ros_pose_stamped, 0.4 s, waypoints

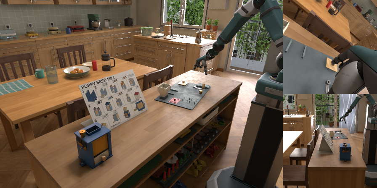R -93 -525 1014, -1 0 -100, -28 -96 1, 72, tips 15 -12 123, 16 106 124, 6 44 74. Base. Camera 1271 77 1474, -69 -60 -42, -66 75 1
pose: {position: {x: -0.0929, y: -0.5248, z: 1.0138}, orientation: {x: 0.990, y: -0.144, z: -0.007, w: 0.003}}
gripper: {position: 0.0716}
thumb: {thumb_x: 0.0148, thumb_y: -0.0120, thumb_z: 0.1229}
index: {index_x: 0.0155, index_y: 0.1058, index_z: 0.1237}
middle: {middle_x: 0.0063, middle_y: 0.0435, middle_z: 0.0744}
base: {forward: 0.0000, left: 0.0000, turn_left: 0.000}

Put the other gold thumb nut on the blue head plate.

pose: {position: {x: -0.0917, y: -0.5248, z: 1.0139}, orientation: {x: 0.990, y: -0.140, z: -0.002, w: 0.004}}
gripper: {position: 0.0711}
thumb: {thumb_x: 0.0148, thumb_y: -0.0121, thumb_z: 0.1228}
index: {index_x: 0.0150, index_y: 0.1061, index_z: 0.1235}
middle: {middle_x: 0.0063, middle_y: 0.0436, middle_z: 0.0746}
base: {forward: -0.0462, left: -0.0001, turn_left: 0.005}
